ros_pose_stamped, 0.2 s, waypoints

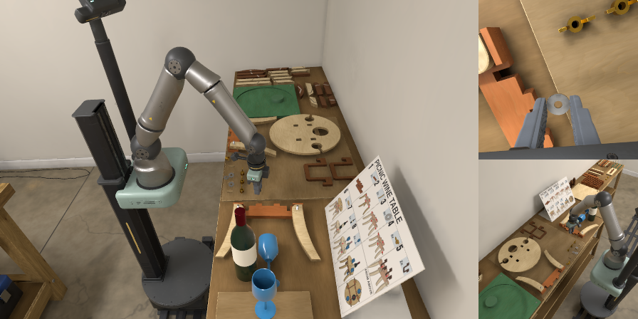R 472 -81 70, 0 3 -100, 26 97 3, 24. Base. Camera 501 -976 929, -8 78 -62, 100 4 -8
pose: {position: {x: 0.4716, y: -0.0814, z: 0.0700}, orientation: {x: 0.130, y: 0.991, z: 0.015, w: 0.000}}
gripper: {position: 0.0240}
base: {forward: 0.0000, left: 0.0000, turn_left: 0.000}

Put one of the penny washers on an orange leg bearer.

pose: {position: {x: 0.4401, y: -0.1219, z: 0.0720}, orientation: {x: 0.130, y: 0.991, z: 0.018, w: 0.003}}
gripper: {position: 0.0201}
base: {forward: 0.0000, left: 0.0001, turn_left: 0.000}
